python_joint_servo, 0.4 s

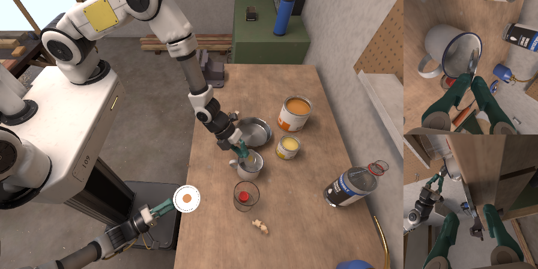R joints 96 122 18 97 -132 -49 -107, 314 -123 4, 78 62 -3, -3 -2 -100, 36. L joints -1 59 13 102 -15 -23 -98, 558 30 127, 62 -33 -71, 63 -33 70, 2. Torso joints 866. Camera 483 -313 709, -10 58 -81, 99 9 -5
right.servo_j([1.671, 2.125, 0.313, 1.688, -2.298, -0.850, -1.859])
right.gripper.move(0.036)
left.servo_j([-0.017, 1.037, 0.224, 1.780, -0.265, -0.404, -1.713])
left.gripper.move(0.002)
torso.move(0.866)

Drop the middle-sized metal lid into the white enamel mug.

right.servo_j([1.634, 2.163, 0.367, 1.664, -2.283, -0.810, -1.852])
left.servo_j([-0.005, 1.077, 0.238, 1.758, -0.247, -0.417, -1.753])
left.gripper.move(0.000)
